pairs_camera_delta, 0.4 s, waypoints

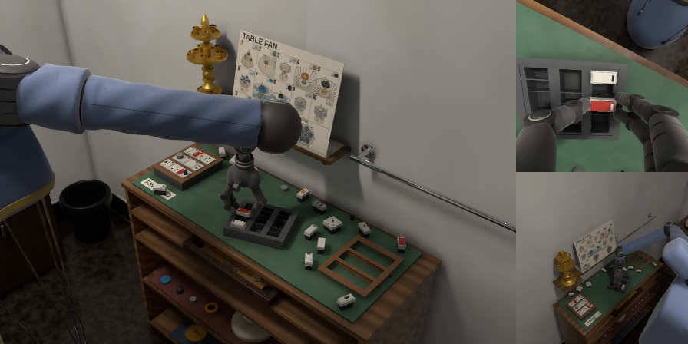R -46 123 1885, -2 82 57, -93 -23 29, 39, tips 0 -30 176, 15 31 178, -15 31 178. Base. Camera 1238, -1 -83 -56

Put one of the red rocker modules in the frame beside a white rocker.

position x=+0 y=+0 z=+0 grip=+10 thumb thumb_x=+0 thumb_y=-6 thumb_z=+0 index index_x=+0 index_y=+5 index_z=+0 middle middle_x=+0 middle_y=+5 middle_z=+0 | base forward=+0 left=+0 turn_left=+0.0
